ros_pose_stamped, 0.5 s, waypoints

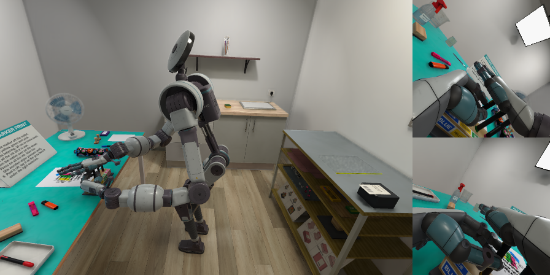R 578 411 73, 35 30 -89, 72 52 46, 36, tips 73 128 92, 38 178 119, 6 189 126. L 543 376 98, 52 -86 0, -86 -52 -2, 7, tips 21 -42 153, 34 -69 155, 9 -69 155. Base. Camera -258 1206 810, 15 -90 -42, -98 -19 5
right_pose: {position: {x: 0.5778, y: 0.4106, z: 0.0727}, orientation: {x: 0.439, y: 0.867, z: 0.218, w: 0.089}}
right_gripper: {position: 0.0355}
right_thumb: {thumb_x: 0.0735, thumb_y: 0.1276, thumb_z: 0.0919}
right_index: {index_x: 0.0379, index_y: 0.1778, index_z: 0.1191}
right_middle: {middle_x: 0.0063, middle_y: 0.1894, middle_z: 0.1260}
left_pose: {position: {x: 0.5425, y: 0.3765, z: 0.0985}, orientation: {x: 0.613, y: -0.355, z: 0.618, w: 0.340}}
left_gripper: {position: 0.0072}
left_thumb: {thumb_x: 0.0211, thumb_y: -0.0417, thumb_z: 0.1533}
left_index: {index_x: 0.0338, index_y: -0.0693, index_z: 0.1546}
left_middle: {middle_x: 0.0087, middle_y: -0.0693, middle_z: 0.1548}
base: {forward: 0.0000, left: 0.0000, turn_left: 0.000}

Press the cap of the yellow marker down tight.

right_pose: {position: {x: 0.5781, y: 0.4089, z: 0.0487}, orientation: {x: 0.438, y: 0.867, z: 0.220, w: 0.088}}
right_gripper: {position: 0.0353}
right_thumb: {thumb_x: 0.0728, thumb_y: 0.1279, thumb_z: 0.0920}
left_pose: {position: {x: 0.5424, y: 0.3762, z: 0.0988}, orientation: {x: 0.613, y: -0.355, z: 0.618, w: 0.340}}
left_gripper: {position: 0.0000}
left_thumb: {thumb_x: 0.0220, thumb_y: -0.0521, thumb_z: 0.1500}
left_index: {index_x: 0.0329, index_y: -0.0643, index_z: 0.1528}
left_middle: {middle_x: 0.0083, middle_y: -0.0649, middle_z: 0.1526}
base: {forward: -0.0003, left: 0.0002, turn_left: 0.000}
